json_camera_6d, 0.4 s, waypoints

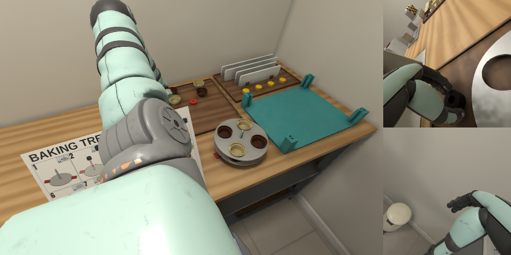R 580 461 -117, 3 65 76, 92 -31 23, 81, tips 13 -10 103, 18 89 104, 3 90 105. L -193 30 754, 2 66 75, 76 -50 41, 37, tips 13 -15 104, 18 -64 105, 3 -64 105. Base. Head 67 48. Camera 612, -2 -66 -75
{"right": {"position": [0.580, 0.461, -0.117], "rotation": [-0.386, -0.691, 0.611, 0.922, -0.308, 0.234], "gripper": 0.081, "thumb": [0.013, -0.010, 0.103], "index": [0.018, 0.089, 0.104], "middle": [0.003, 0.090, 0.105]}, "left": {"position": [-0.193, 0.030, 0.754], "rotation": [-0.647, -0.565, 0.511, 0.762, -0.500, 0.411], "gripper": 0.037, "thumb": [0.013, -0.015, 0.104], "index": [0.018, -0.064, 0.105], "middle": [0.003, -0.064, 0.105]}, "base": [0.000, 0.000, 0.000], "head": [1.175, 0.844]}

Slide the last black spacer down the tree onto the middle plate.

{"right": {"position": [0.580, 0.461, -0.117], "rotation": [-0.386, -0.691, 0.611, 0.922, -0.307, 0.235], "gripper": 0.081, "thumb": [0.013, -0.010, 0.103], "index": [0.018, 0.089, 0.104], "middle": [0.003, 0.090, 0.105]}, "left": {"position": [-0.192, 0.034, 0.758], "rotation": [-0.646, -0.567, 0.511, 0.763, -0.501, 0.409], "gripper": 0.023, "thumb": [0.013, -0.021, 0.104], "index": [0.018, -0.056, 0.105], "middle": [0.003, -0.056, 0.105]}, "base": [0.000, 0.000, 0.000], "head": [1.174, 0.844]}
